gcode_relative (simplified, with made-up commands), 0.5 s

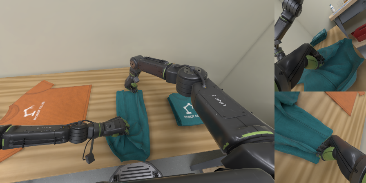R 573 -34 31, -3 -41 -91, 7 91 -41, 0, tips 15 38 125, 22 51 126, 4 50 127, -13 47 122, -28 49 109. L 298 30 38, 11 -42 -90, -23 87 -43, 0, tips 15 -39 125, 23 -49 125, 3 -47 126, -13 -47 122, -28 -49 109. Base. Head -5 50. Camera 100 -5 593, 64 -6 -77, -9 -100 0

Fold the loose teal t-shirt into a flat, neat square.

T1 G91 G1 X0.1 Y14.4 Z-5.6 A11.0 B-0.8 C-0.1 S20.7
T1 M100 (thumb) -2.2 -35.6 8.9
T1 M100 (index) 1.2 28.1 5.0
T1 M100 (middle) -1.0 23.8 3.3
T1 M100 (ring) -0.5 19.8 1.9
T1 M100 (little) -0.6 18.1 0.5
T2 G91 G1 X1.4 Y8.2 Z-3.3 A7.2 B2.0 C-0.7 S30.2
T2 M100 (thumb) -2.3 39.6 8.6
T2 M100 (index) 1.6 -35.1 6.1
T2 M100 (middle) -0.5 -29.4 3.1
T2 M100 (ring) 0.0 -19.2 0.1
T2 M100 (little) -0.6 -21.3 0.6
